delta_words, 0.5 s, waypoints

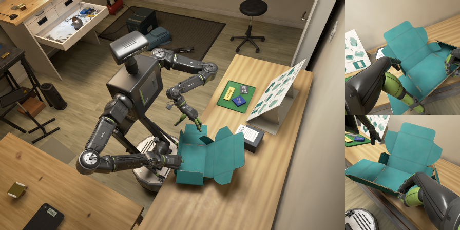R -103 1218 616, 10 90 42, 99 -3 -16, 0, tips 14 40 123, 22 51 124, 5 52 125, -9 40 60, -21 40 54. L -21 1133 769, -7 95 -31, -92 5 39, 96, tips 35 33 112, 22 -114 121, 4 -93 125, -10 -38 58, -22 -38 54. Base. Camera 2138, -8 79 60, 99 11 0

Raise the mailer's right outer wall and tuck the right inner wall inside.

R left 3 down 1 near 5 tipaway 1 cw 13 tipleft 1 open 1t506534481i497484492m499481488r499501497l500502497 L right 13 down 3 near 25 close 1i501499500r500500500l500500500 B500500500
